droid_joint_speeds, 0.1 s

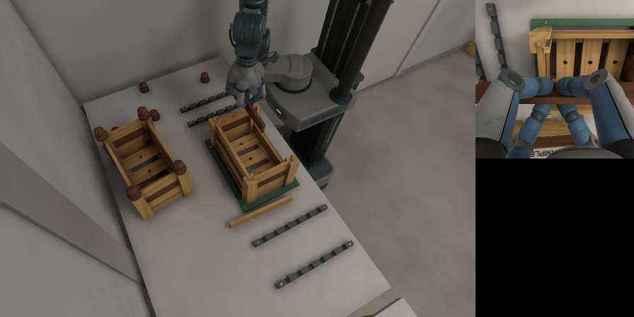R joints 30 -87 -13 112 4 81 8, 356 134 235, 1 -1 -100, 70 71 0, 12, tips 0 -16 156, 16 0 156, 0 15 156, -15 0 156. Torso joints 589. Base. Camera 683 710 979, -24 -45 -86, -89 46 1

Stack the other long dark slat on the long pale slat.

[-0.52, -0.23, 0.21, -0.11, 0.01, -0.11, 0.74, 1.00, 0.000, 0.000, 0.000, 0.000, 0.000, 0.000, 0.000, 0.000, 0.000, 0.000, 0.000, 0.000, 0.000, 0.000, 0.000, 0.00]
